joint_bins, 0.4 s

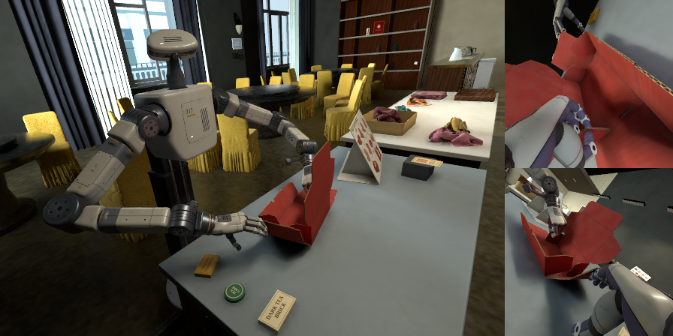R joints -10 58 -12 116 81 -23 -33, 473 -240 75, 37 32 -87, 66 57 49, 83, tips 15 0 125, 21 100 126, 4 96 125, -13 97 122, -28 97 106. L joints 53 45 -72 94 77 -38 -55, 580 123 41, 43 -1 -90, -6 100 -4, 0, tips 17 -36 105, 20 -51 106, 7 -45 63, -10 -43 56, -22 -42 51. Torso joints 693. Base. Camera 830 -784 597, -47 79 -40, 87 48 -8

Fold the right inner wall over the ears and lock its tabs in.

111 59 140 159 17 101 187 224 128 122 127 129 127 127 128 129 128 128 128 128 129 126 129 128 128 128 128 128 128 128 1 128 128 128 128 128 128 128 128 128 128 128 128 128 128 128 128 128 128 128
